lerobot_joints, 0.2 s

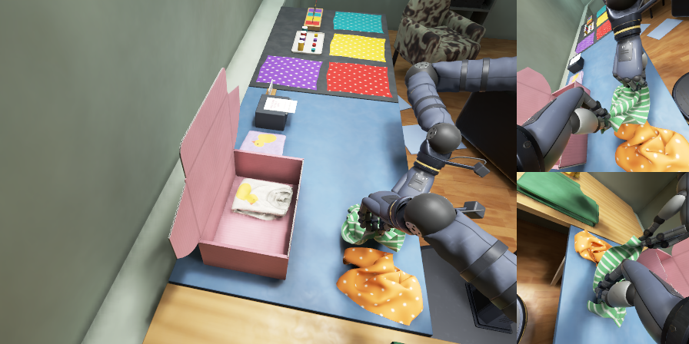R joints 71 19 -86 114 53 -65 35, 407 93 881, -1 -1 -100, 48 88 -1, 0, tips 15 42 125, 21 49 125, 6 50 126, -12 47 122, -28 49 110. L joints 86 62 -84 106 108 -61 -33, 499 201 968, 0 0 -100, -30 95 0, 0, tips 15 -39 126, 22 -53 126, 5 -51 127, -13 -47 122, -28 -49 110. Torso joints 656. Base. Camera 688 649 1588, 14 -66 -73, -98 -19 -1
{"right_j1.pos": 70.9, "right_j2.pos": 19.1, "right_j3.pos": -85.6, "right_j4.pos": 114.0, "right_j5.pos": 52.5, "right_j6.pos": -64.8, "right_j7.pos": 35.5, "right_grip.pos": 0, "right_thumb_x.pos": 14.6, "right_thumb_y.pos": 42.4, "right_thumb_z.pos": 124.7, "right_index_x.pos": 21.4, "right_index_y.pos": 48.8, "right_index_z.pos": 125.2, "right_middle_x.pos": 5.8, "right_middle_y.pos": 49.8, "right_middle_z.pos": 125.6, "right_ring_x.pos": -12.3, "right_ring_y.pos": 46.9, "right_ring_z.pos": 121.7, "right_little_x.pos": -27.8, "right_little_y.pos": 49.3, "right_little_z.pos": 109.6, "left_j1.pos": 86.0, "left_j2.pos": 61.5, "left_j3.pos": -83.7, "left_j4.pos": 105.5, "left_j5.pos": 108.2, "left_j6.pos": -61.1, "left_j7.pos": -33.0, "left_grip.pos": 0, "left_thumb_x.pos": 15.0, "left_thumb_y.pos": -39.0, "left_thumb_z.pos": 126.2, "left_index_x.pos": 21.8, "left_index_y.pos": -52.8, "left_index_z.pos": 126.4, "left_middle_x.pos": 4.5, "left_middle_y.pos": -51.1, "left_middle_z.pos": 127.4, "left_ring_x.pos": -12.7, "left_ring_y.pos": -47.0, "left_ring_z.pos": 121.7, "left_little_x.pos": -27.8, "left_little_y.pos": -48.9, "left_little_z.pos": 109.6, "t1.pos": 656.3, "forward.pos": 0.0, "left.pos": 0.0, "turn_left.pos": 0.0}

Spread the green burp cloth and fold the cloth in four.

{"right_j1.pos": 73.3, "right_j2.pos": 23.7, "right_j3.pos": -84.5, "right_j4.pos": 117.1, "right_j5.pos": 56.4, "right_j6.pos": -64.5, "right_j7.pos": 33.9, "right_grip.pos": 0, "right_thumb_x.pos": 20.6, "right_thumb_y.pos": 82.0, "right_thumb_z.pos": 101.6, "right_index_x.pos": 18.5, "right_index_y.pos": 27.2, "right_index_z.pos": 113.6, "right_middle_x.pos": 4.9, "right_middle_y.pos": 37.1, "right_middle_z.pos": 118.6, "right_ring_x.pos": -12.3, "right_ring_y.pos": 47.6, "right_ring_z.pos": 121.7, "right_little_x.pos": -27.7, "right_little_y.pos": 49.2, "right_little_z.pos": 109.6, "left_j1.pos": 87.0, "left_j2.pos": 60.5, "left_j3.pos": -83.7, "left_j4.pos": 106.4, "left_j5.pos": 107.4, "left_j6.pos": -61.4, "left_j7.pos": -30.4, "left_grip.pos": 0, "left_thumb_x.pos": 20.6, "left_thumb_y.pos": -85.0, "left_thumb_z.pos": 102.2, "left_index_x.pos": 18.2, "left_index_y.pos": -27.1, "left_index_z.pos": 114.1, "left_middle_x.pos": 4.9, "left_middle_y.pos": -36.5, "left_middle_z.pos": 119.3, "left_ring_x.pos": -12.7, "left_ring_y.pos": -47.7, "left_ring_z.pos": 121.7, "left_little_x.pos": -27.8, "left_little_y.pos": -49.8, "left_little_z.pos": 109.6, "t1.pos": 656.5, "forward.pos": -0.1, "left.pos": 0.0, "turn_left.pos": 0.0}
